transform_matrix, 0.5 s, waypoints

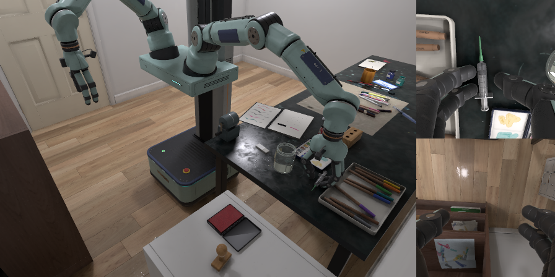R 622 118 957, 0 0 -100, 0 100 0, 107, tips 0 -66 177, 15 64 178, -15 64 178. L 148 927 772, 0 0 -100, 14 -99 0, 25, tips 0 24 177, 15 -23 178, -15 -23 178. Camera 883 1191 1443, -52 -61 -59, -76 65 -1
right matrix: -1.000 0.001 0.001 0.622 0.001 1.000 0.000 0.118 -0.001 0.000 -1.000 0.957; gripper: 0.107; thumb: 0.000 -0.066 0.177; index: 0.015 0.064 0.178; middle: -0.015 0.064 0.178
left matrix: 0.990 0.144 0.000 0.148 0.144 -0.990 0.002 0.927 0.000 -0.002 -1.000 0.772; gripper: 0.025; thumb: 0.000 0.024 0.177; index: 0.015 -0.023 0.178; middle: -0.015 -0.023 0.178

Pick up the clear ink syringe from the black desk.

right matrix: -1.000 0.001 0.000 0.622 0.001 1.000 0.000 0.118 0.000 0.000 -1.000 0.957; gripper: 0.108
left matrix: 0.990 0.144 -0.001 0.148 0.144 -0.990 0.003 0.927 0.000 -0.003 -1.000 0.770; gripper: 0.009; thumb: 0.000 0.017 0.177; index: 0.015 -0.014 0.178; middle: -0.015 -0.017 0.178
